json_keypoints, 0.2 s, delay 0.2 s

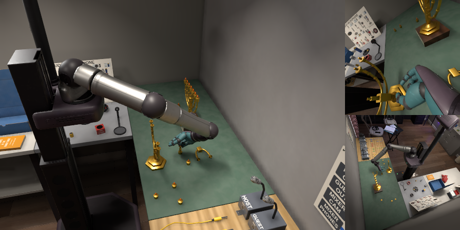R 454 -33 110, -88 1 -47, 25 86 -45, 11, tips 16 28 123, 16 64 124, 6 43 73, -10 40 65, -21 39 59. Base. Camera 205 -1036 1024, 20 79 -58, 97 -24 0
{"arm": {"points": [559.9, -34.7, 167.3, 450.3, -46.9, 117.4, 458.1, -19.9, 103.5], "thumb": [15.6, 27.5, 122.8], "index": [16.0, 64.3, 123.8], "middle": [6.2, 43.4, 73.3], "ring": [-10.3, 40.1, 65.0], "little": [-21.1, 39.3, 59.0]}, "base": [0.0, 0.0, 0.000]}

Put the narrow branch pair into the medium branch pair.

{"arm": {"points": [595.8, -51.4, 184.8, 495.7, -35.6, 117.3, 518.0, -5.1, 103.5], "thumb": [15.1, 22.1, 124.7], "index": [15.3, 71.6, 125.5], "middle": [6.2, 43.5, 74.3], "ring": [-9.9, 40.2, 64.9], "little": [-21.3, 39.6, 59.1]}}
